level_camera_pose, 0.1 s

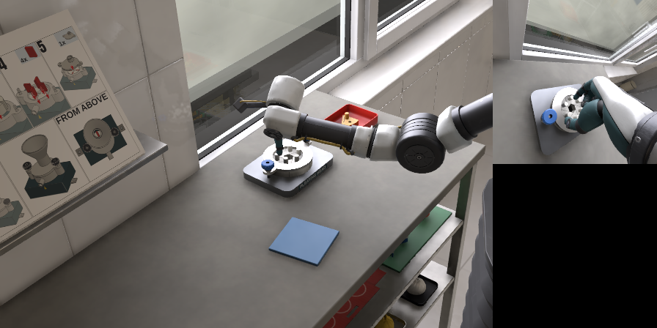R 12 870 1317, 0 100 0, -6 0 100, 27, tips 14 18 124, 15 76 125, 6 44 74, -10 41 65, -22 39 59. Base. Camera 972, -4 57 82, 100 8 0
R503718579500600500494500600027t500500500i500500500m500500500r500500500l500500500 B500500500

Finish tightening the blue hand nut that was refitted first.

R508717585500600500476500597027t500499500r500499501
